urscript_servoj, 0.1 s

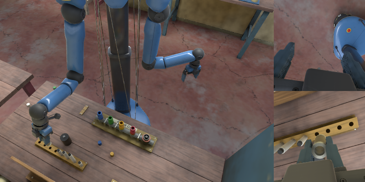R joints 21 16 95 -4 -97 14, 543 -415 166, 21 -16 -97, -60 -80 0, 26. L joints 85 -9 122 0 -113 -70, 105 500 142, 0 0 -100, 26 -97 0, 94. Torso joints 835. Base. Camera 981 23 1135, -61 7 -79, 7 100 3
servoj([0.3739, 0.2862, 1.6566, -0.0728, -1.6869, 0.2465]) # right
rq_move(184) # right
servoj([1.4836, -0.1619, 2.1360, 0.0022, -1.9708, -1.2187]) # left
rq_move(0) # left
set_torso([0.835])
set_base([0.000, 0.000, 0.0000])

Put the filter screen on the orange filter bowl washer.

servoj([0.2652, 0.2508, 1.7441, -0.0950, -1.7529, 0.3377]) # right
rq_move(192) # right
servoj([1.4842, -0.1610, 2.1347, 0.0027, -1.9710, -1.2192]) # left
set_base([0.000, 0.000, -0.0001])
